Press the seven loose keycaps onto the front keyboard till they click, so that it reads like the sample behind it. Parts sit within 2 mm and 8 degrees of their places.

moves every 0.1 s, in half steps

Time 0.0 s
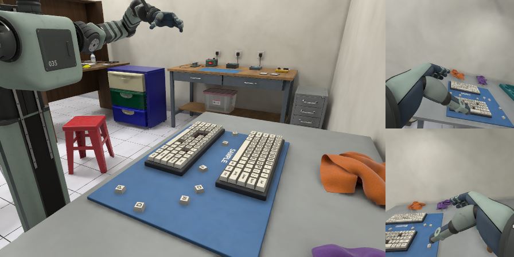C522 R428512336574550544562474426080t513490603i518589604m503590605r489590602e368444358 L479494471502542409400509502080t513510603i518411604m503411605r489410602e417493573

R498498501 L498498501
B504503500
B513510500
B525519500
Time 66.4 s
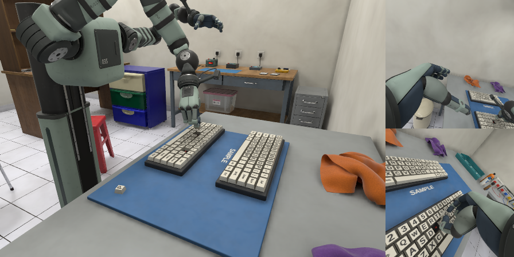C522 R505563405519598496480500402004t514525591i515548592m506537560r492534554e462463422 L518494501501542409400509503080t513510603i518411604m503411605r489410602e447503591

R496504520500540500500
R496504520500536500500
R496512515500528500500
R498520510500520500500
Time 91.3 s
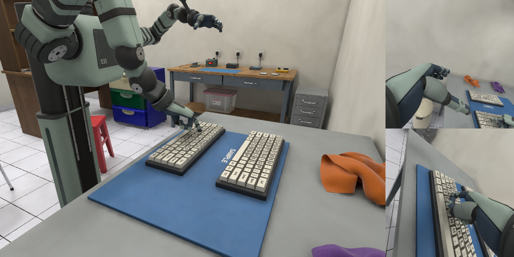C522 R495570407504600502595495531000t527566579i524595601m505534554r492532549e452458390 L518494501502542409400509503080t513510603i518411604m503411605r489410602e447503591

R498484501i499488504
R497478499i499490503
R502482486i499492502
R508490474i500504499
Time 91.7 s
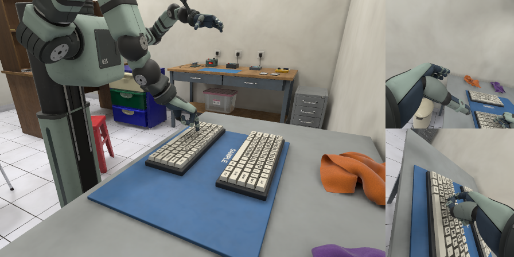C522 R496567405500600500595500531000t527566579i523584605m505534554r492532549e450454393 L518494502501542409400509503080t513510603i518411604m503411605r489410602e447503591

R508498474i501507498
R506500480
R504500489i501504498
R500498496
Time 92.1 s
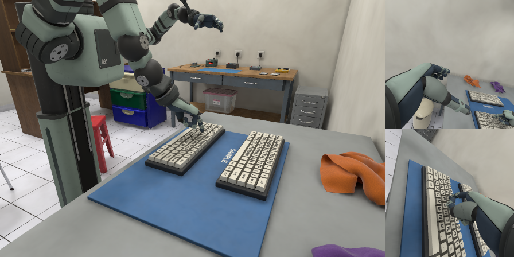C522 R497567402500600500595500531000t527566579i524591603m505534554r492532549e449454391 L518494501501542409400509503080t513510603i518411604m503411605r489410602e447503591

R499498498
hold
Ri500501500
hold
R497500499
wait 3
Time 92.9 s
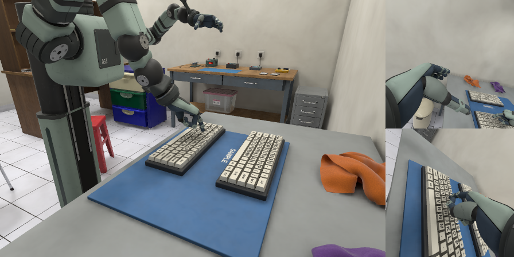C522 R497567402500600500595500531000t527566579i524593602m505534554r492532549e449454391 L518494501501542409400509503080t513510603i518411604m503411605r489410602e447503591

R500506500
R500512500
R499516498
R497518497
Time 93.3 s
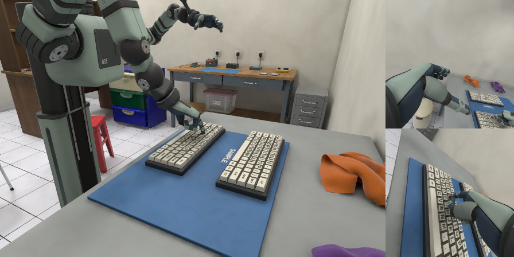C522 R498569402500600500595499531000t527566579i524593602m505534554r492532549e451456391 L518494501501542409400509503080t513510603i518411604m503411605r489410602e447503591

R494518496
R494522496
R497526497
R498526496
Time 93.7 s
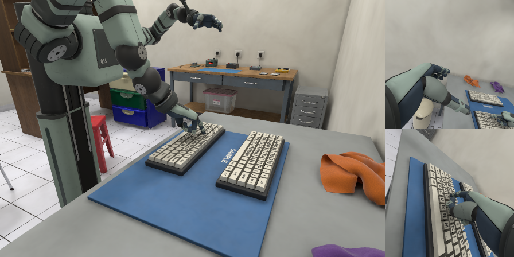C522 R497571402504600502595496531000t527566579i525597600m505534554r492532549e452458388 L517494501501542409400509503080t513510603i518411604m503411605r489410602e447502591

R498524496i499495502
R498526496i499494502
hold
hold
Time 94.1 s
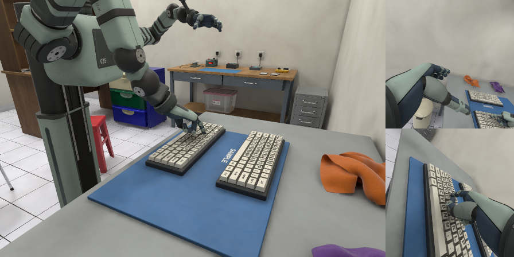C522 R497571402505600503595494531000t527566579i525598599m505534554r492532549e452460387 L517494501502542409400509503080t513510603i518411604m503411605r489410602e448502591

R498522496i499493503
R497520497i499492504
R498508496i498491504
R499496498
R500484500i498490504
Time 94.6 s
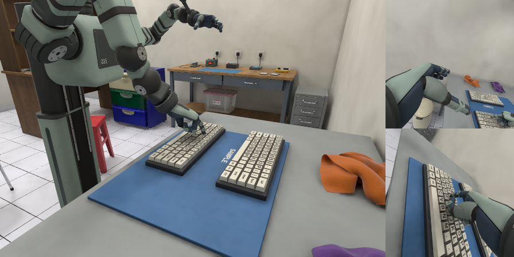C522 R498570402503600502595496531000t527566579i525594601m505534554r492532549e451458388 L518494501501542409400509503080t513510603i518411604m503411605r489410602e447503591

R496476502i498491504
R480480505i499493503
R468490506i500502499
R473498503i501505498
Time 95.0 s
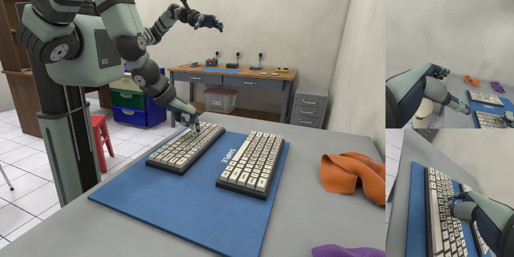C522 R495567403500600500595500531000t527566579i523586604m505534554r492532549e449454391 L518494501501542409400509503080t513510603i518411604m503411605r489410602e447503591

R487500500i501506498
Ri501504499
hold
hold
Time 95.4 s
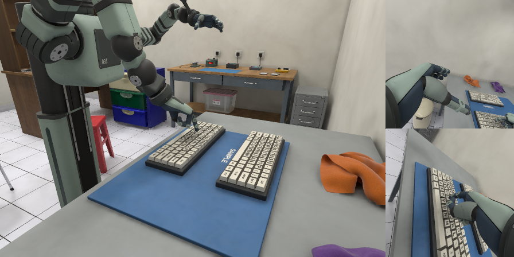C522 R493567403500600500595500531000t527566579i524593602m505534554r492532549e448453391 L518494501501542409400509503080t513510603i518411604m503411605r489410602e447503591

hold
R498504501
R498510501
R495516498
R494520496
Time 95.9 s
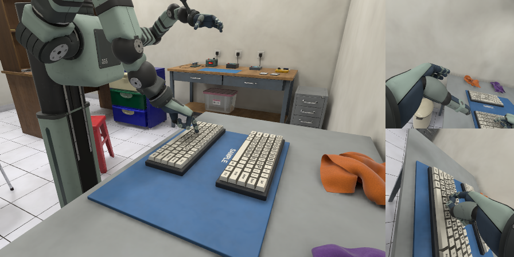C522 R493569403500600500595500531000t527566579i524593602m505534554r492532549e449455390 L518494501501542409400509503080t513510603i518411604m503411605r489410602e447503591

R494520496i500501499
R496522495
R498524496i500498501
R498524496i499496502
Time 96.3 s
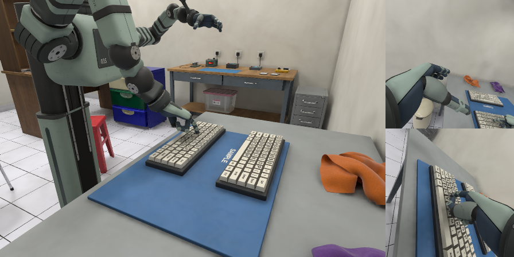C522 R492571403503600501595497531000t527566579i525597600m505534554r492532549e450458387 L517494501501542409400509503080t513510603i518411604m503411605r489410602e447502591

R497524497
R497524497i499494502
R498524496
Ri499490504
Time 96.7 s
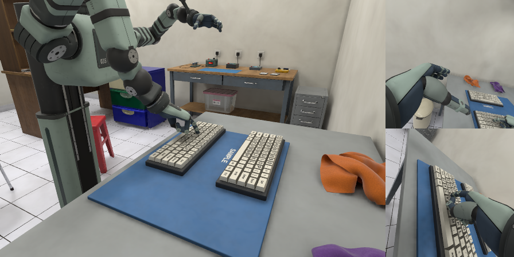C522 R492571403505600502595494531000t527566579i525598599m505534554r492532549e451459386 L517494501502542409400509503080t513510603i518411604m503411605r489410602e448502591

Ri498489505
R497520497i498489505
R497510499i498489505
R499496498i498488505
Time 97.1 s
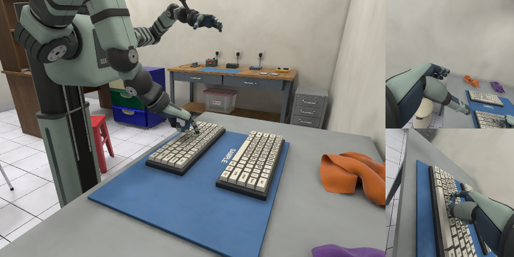C522 R493571403505600502595495531000t527566579i525596600m505534554r492532549e450458386 L517494501502542409400509503080t513510603i518411604m503411605r489410602e447502591

R500484500i498489504
R497478499i498491503
R487482486i499493502
R482490475i501503499
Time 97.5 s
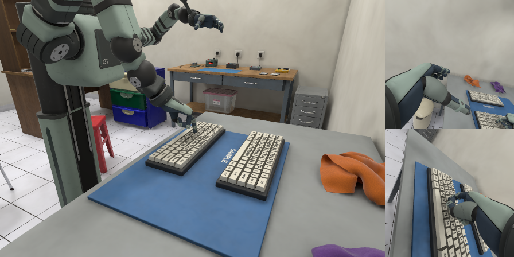C522 R493567402501600500595499531000t527566579i523585605m505534554r492532549e448454389 L518494502501542409400509503080t513510603i518411604m503411605r489410602e447503591

R487498477i501507498
R493500485
Ri501505498
hold
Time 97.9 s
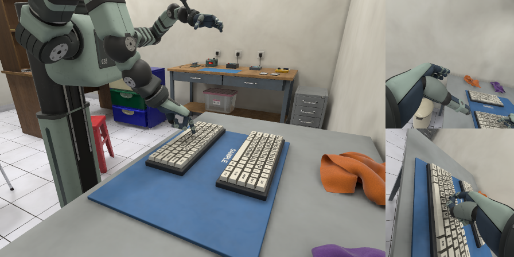C522 R491567399500600500595500531000t527566579i524591603m505534554r492532549e446453387 L518494501501542409400509503080t513510603i518411604m503411605r489410602e447503591

hold
hold
hold
R497500499
R497500499500498500500
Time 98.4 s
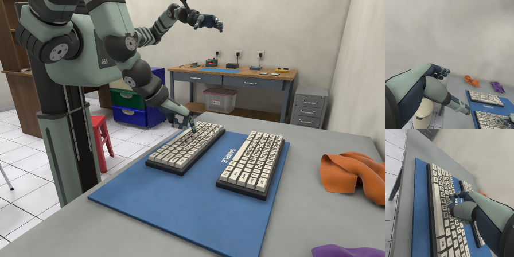C522 R491567399500600500595500531000t527566579i524593602m505534554r492532549e446453387 L518494501501542409400509503080t513510603i518411604m503411605r489410602e447503591

R502506495500486500500
R506512489500474500500
R502512490500480500500
R498508495500494500500
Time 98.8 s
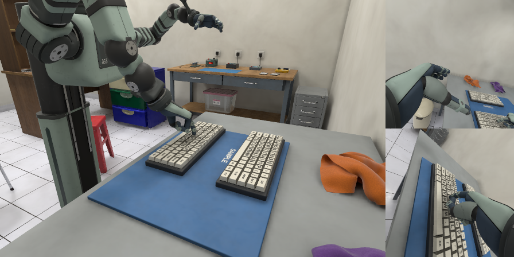C522 R492569398500600500590500543000t527566579i524593602m505534554r492532549e447456384 L518494501501542409400509503080t513510603i518411604m503411605r489410602e447503591

R494504501500508500500
R493502503500514500500
R494502505500516500500i499498501
R494504505500516500500
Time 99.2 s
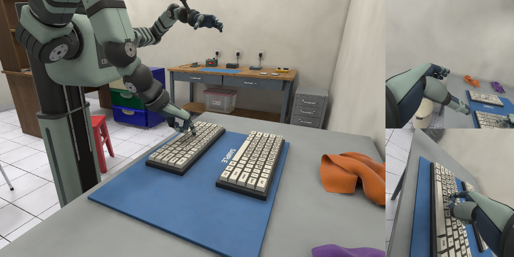C522 R491569398500600500593500536000t527566579i525594601m505534554r492532549e447456385 L518494501501542409400509503080t513510603i518411604m503411605r489410602e447503591

R495506502500510500500i499497501
R496510500
R497516497499502503500
R496522495i499496502
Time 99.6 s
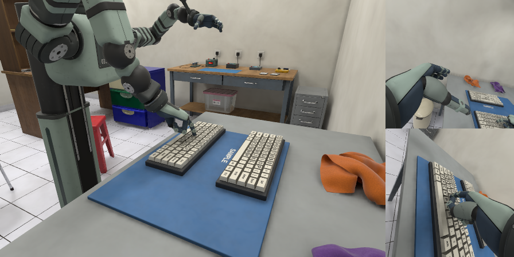C522 R491570399502600501595498531000t527566579i524595600m505534554r492532549e448457385 L517494501501542409400509503080t513510603i518411604m503411605r489410602e447503591

R496524495i499495502
R496524495
R498526495
R498526496i499491504
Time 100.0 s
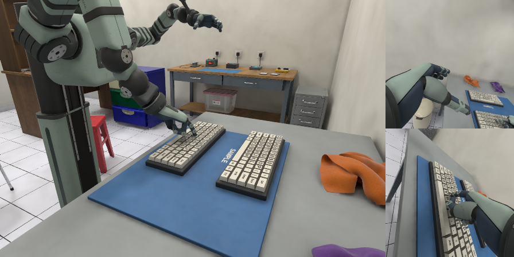C522 R490571399504600502595495531000t527566579i525598599m505534554r492532549e448459383 L517494501502542409400509503080t513510603i518411604m503411605r489410602e448502591

Ri498489505
Ri498488505
Ri498488505
Ri498489504
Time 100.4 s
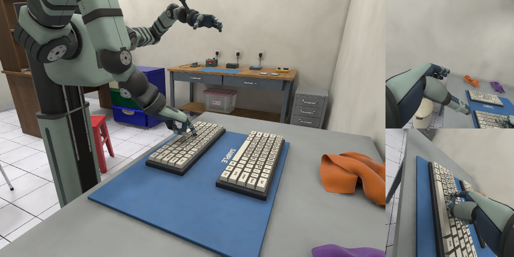C522 R491571399505600503595494531000t527566579i525597600m505534554r492532549e448459382 L517494502502542409400509503080t513510603i518411604m503411605r489410602e448502591

R497510497i498488504
R498498496
R500486500i498488504
R494478496i498489504
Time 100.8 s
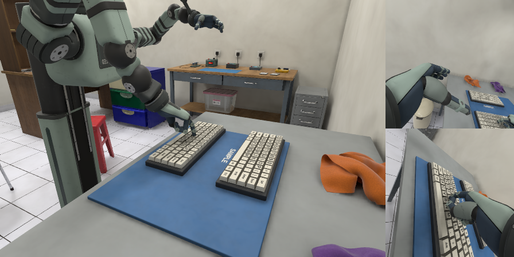C522 R491569399501600501595499531000t527566579i523588603m505534554r492532549e447456385 L518494501501542409400509503080t513510603i518411604m503411605r489410602e447503591

R470482478i498491503
R451490461i501502500
R454498462i501507498
R467500471
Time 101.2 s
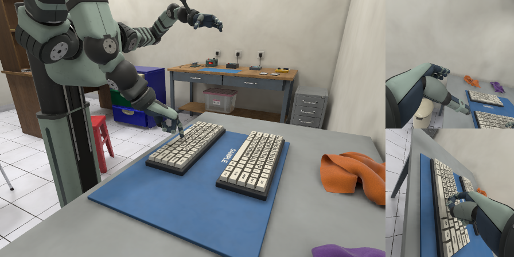C522 R483567392500600500595500531000t527566579i523588604m505534554r492532549e441453381 L517493501502542409400509503080t513510603i518411604m503411605r489410602e447503591

R482500484i501506498
R492500493
hold
hold
hold
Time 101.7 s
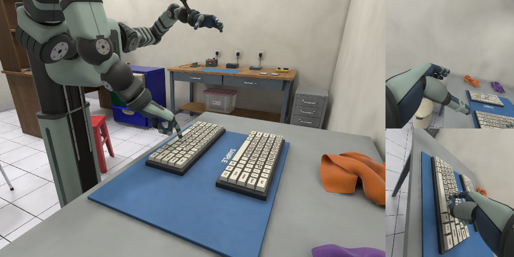C522 R481567390500600500595500531000t527566579i524592602m505534554r492532549e439453379 L518494501501542409400509503080t513510603i518411604m503411605r489410602e447503591

R498504501
R496510502
R496514500
R494518496
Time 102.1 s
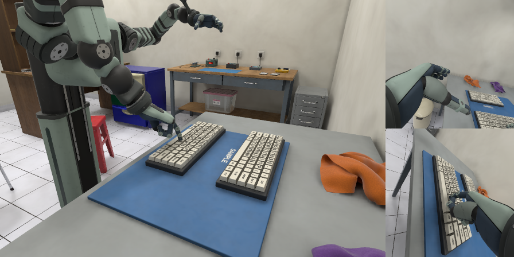C522 R481569391500600500595500531000t527566579i524593602m505534554r492532549e440455378 L518494501501542409400509503080t513510603i518411604m503411605r489410602e447503591

R496520495
R496522495i500499500
R497524497
R498524496i499496502
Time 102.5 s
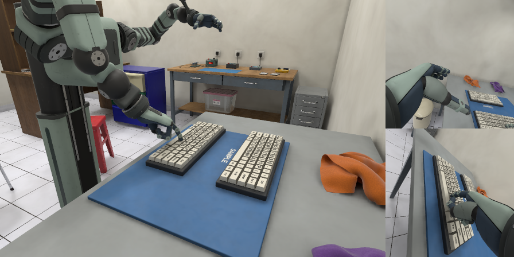C522 R481571391503600502595496531000t527566579i525597600m505534554r492532549e440458375 L517494501501542409400509503080t513510603i518411604m503411605r489410602e448502591

R498524496i500495502
R498524496
R498524496i499493503
Ri499490504
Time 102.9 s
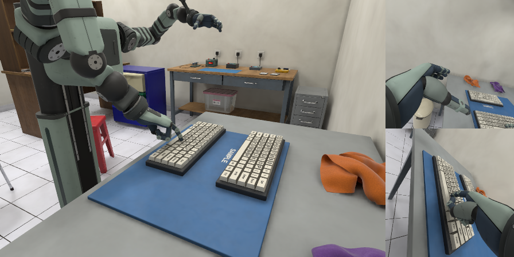C522 R481571390505600503595494531000t527566579i525598599m505534554r492532549e440459373 L517494501502542409400509503080t513510603i518411604m503411605r489410602e448502591

hold
R499520498i498489505
R499510498i498488505
R499496498
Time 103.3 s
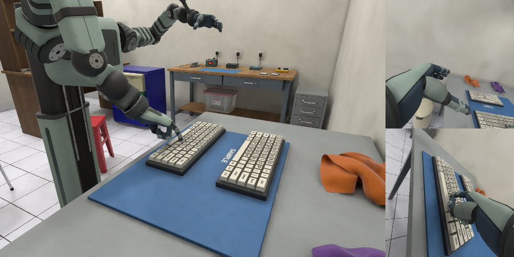C522 R481570391504600502595495531000t527566579i524595601m505534554r492532549e440458373 L517494501502542409400509503080t513510603i518411604m503411605r489410602e447503591

R500484500i499489504
R502478495i499491503
R506482464
R512490435i500503499
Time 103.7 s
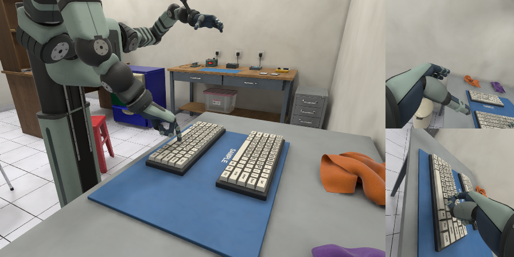C522 R483567386500600500595500531000t527566579i523585605m505534554r492532549e438454377 L518494502502542409400509503080t513510603i518411604m503411605r489410602e447503591

R512498435i501507498
R510502454
R504500474i501504498
R501498488
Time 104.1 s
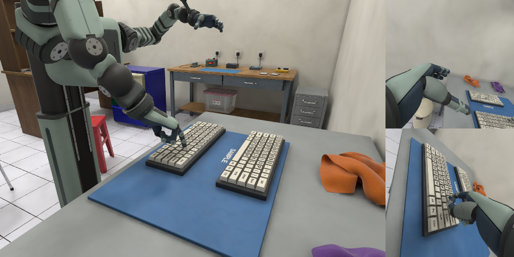C522 R485567377500600500595500531000t527566579i524591602m505534554r492532549e437456374 L518494501501542409400509503080t513510603i518411604m503411605r489410602e447503591

hold
hold
hold
hold
R502506495500484500500
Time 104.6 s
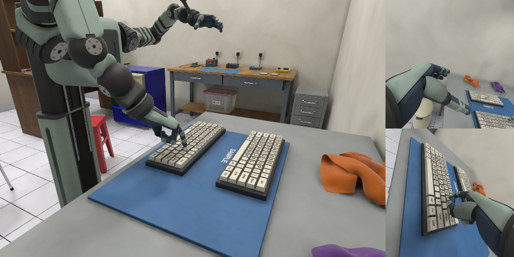C522 R485567377500600500595500531000t527566579i524592602m505534554r492532549e437456374 L518494501501542409400509503080t513510603i518411604m503411605r489410602e447503591

R507510490500472500500
R505512491500480500500
R500508496
R495504502500506500500
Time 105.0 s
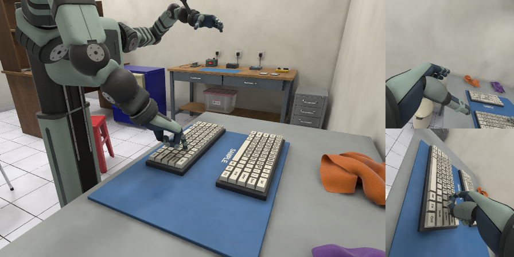C522 R486569375500600500590500544000t527566579i525592601m505534554r492532549e438459371 L518494501501542409400509503080t513510603i518411604m503411605r489410602e447503591

R492502506500516500500
R492502506500518500500i499499501
R492504506500516500500
R495506502500510500500
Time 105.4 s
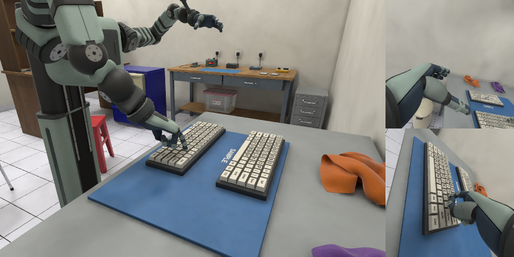C522 R485569377500600500594499533000t527566579i524594601m505534554r492532549e438458372 L518494501501542409400509503080t513510603i518411604m503411605r489410602e447503591

R496510500i500498501
R497516497
R497522497i500497501
R497524497
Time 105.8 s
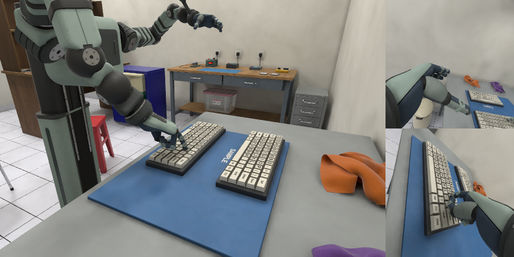C522 R485570377503600501595497532000t527566579i524595601m505534554r492532549e437459370 L517494501501542409400509503080t513510603i518411604m503411605r489410602e447502591

R497526497i499495502
R499526498
R499526498
R498526496
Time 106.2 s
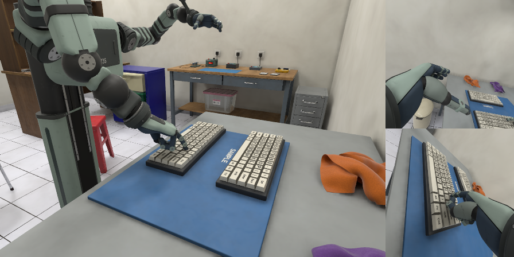C522 R485571377505600503595494532000t527566579i524597600m505534554r492532549e437461369 L517494501502542409400509503080t513510603i518411604m503411605r489410602e448502591

Ri499492503
hold
R499522498i499491504
R499510498i499489504
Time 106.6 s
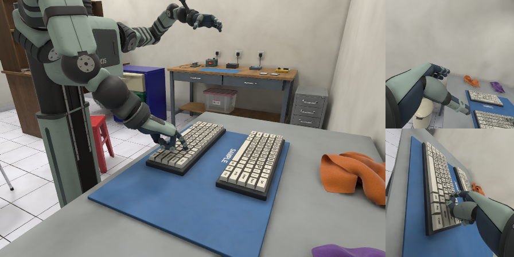C522 R485571377506600503595494532000t527566579i525597600m505534554r492532549e437461368 L517494501502542409400509503080t513510603i518411604m503411605r489410602e447502591

R500498500i499488505
R501486502
R498478501i499490503
R496482502i499493502
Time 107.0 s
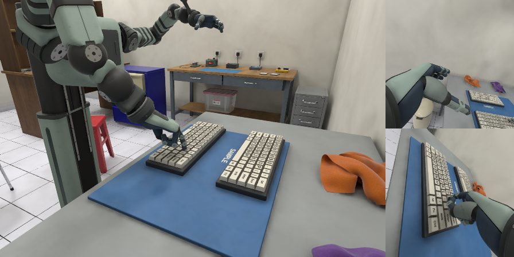C522 R486568377501600501595499532000t527566579i524586604m505534554r492532549e437457372 L518494501501542409400509502080t513510603i518411604m503411605r489410602e448503591

Ri500502499
R497496499i501507498
Ri501508497
hold
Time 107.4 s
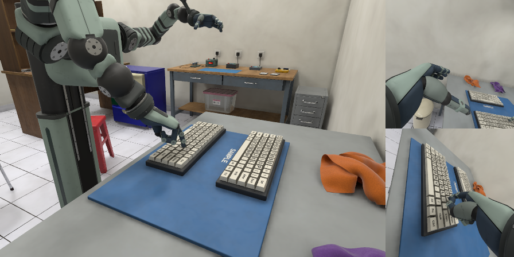C522 R485567377500600500595500532000t527566579i524590603m505534554r492532549e437456374 L518494501501542409400509503080t513510603i518411604m503411605r489410602e447503591

hold
R497470497505500502500
R498438495513500505500
R497422493519500507500
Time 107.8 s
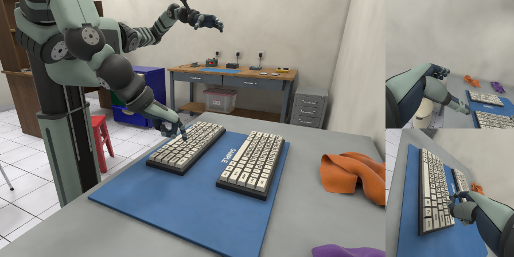C522 R485560376498600505595500532000t527566579i524592602m505534554r492532549e433452375 L518494501501542409400509503080t513510603i518411604m503411605r489410602e447503591

R496426491523500507500
R496450491518500505500
R499474492512500503500
R499490494508500503500
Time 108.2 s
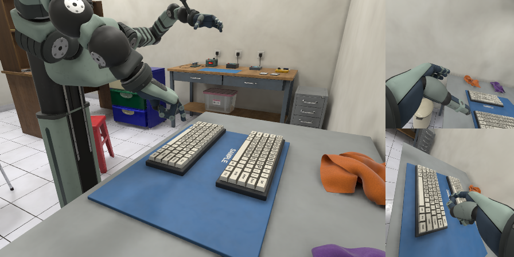C522 R485549375494598518595500532000t527566579i524592602m505534554r492532549e426449375 L518494501501542409400509503080t513510603i518411604m503411605r489410602e447503591

hold
hold
R496500502502500499500
hold
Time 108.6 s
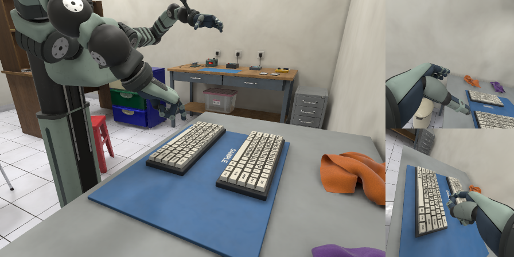C522 R485549375493598520595500532000t527566579i524592602m505534554r492532549e425449374 L518494501501542409400509503080t513510603i518411604m503411605r489410602e447503591

hold
hold
R500498500
hold
Rt500494507i499500501m500499504r500500501
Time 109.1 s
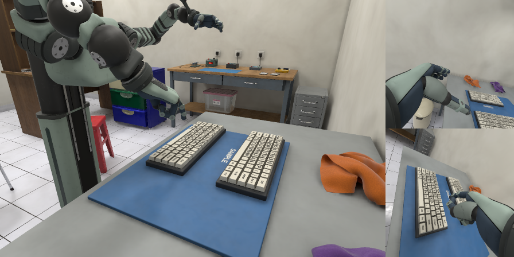C522 R485549375493598520595500532000t527566580i524592602m505534554r492532549e425449374 L518494501501542409400509503080t513510603i518411604m503411605r489410602e447503591

Rt498477520i497499502m500500520r500497512
Rt492448526i495497502m499522544r499508538
Rt488438520i494497502m499550547r498539552
Rt488444507r498554541
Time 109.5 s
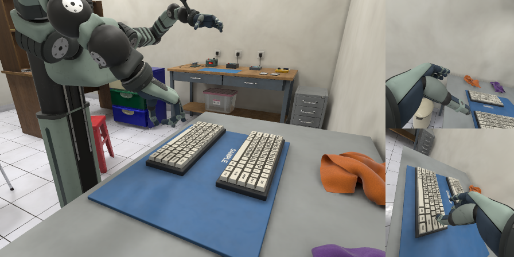C522 R485549375493598520595500532048t520515607i519590604m504561603r491547596e425449374 L518494501501542409400509503080t513510603i518411604m503411605r489410602e447503591

Rt491465498m500535510r499552518
Rt495483496m500519500r499529501
Rr500513498
hold
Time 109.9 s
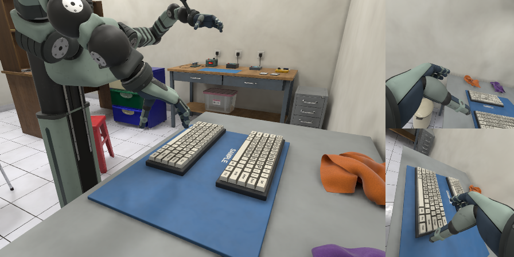C522 R485549375493598520595500532080t513490603i518590604m504589606r490588603e425449374 L518494501501542409400509503080t513510603i518411604m503411605r489410602e447503591

Rr500503499
hold
hold
hold
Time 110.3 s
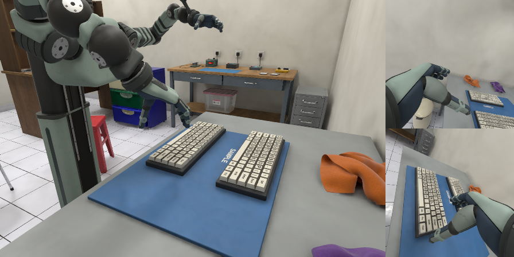C522 R485549375493598520595500532080t513490603i518590604m504590605r490590602e425449374 L518494501501542409400509503080t513510603i518411604m503411605r489410602e447503591

hold
hold
hold
hold
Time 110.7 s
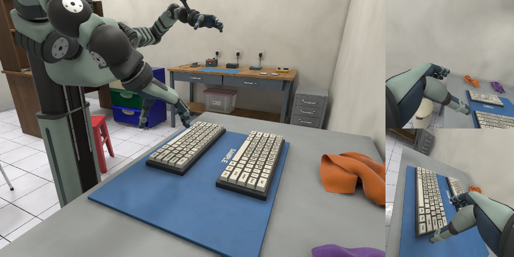C522 R485549375493598520595500532080t513490603i518590604m504590605r490590602e425449374 L518494501501542409400509503080t513510603i518411604m503411605r489410602e447503591

done
